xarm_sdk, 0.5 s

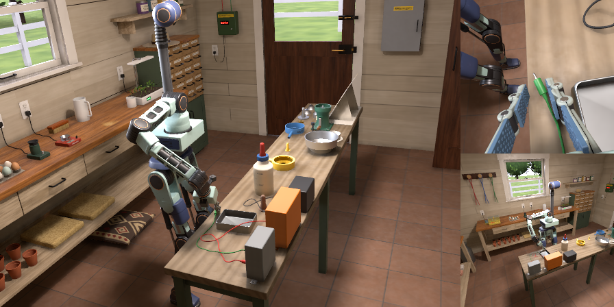R 327 -270 29, -6 53 -84, 99 12 0, 32. Base. Camera 1121 -1833 1078, -37 84 -40, 93 37 -7
arm.set_servo_cartesian([327.2, -269.9, 29.5, 179.8, -32.4, 97.2])
arm.set_gripper_position(198)
base.move(0.0, 0.0, 0.0)

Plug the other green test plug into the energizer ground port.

arm.set_servo_cartesian([327.6, -270.2, 23.6, 179.7, -32.3, 97.2])
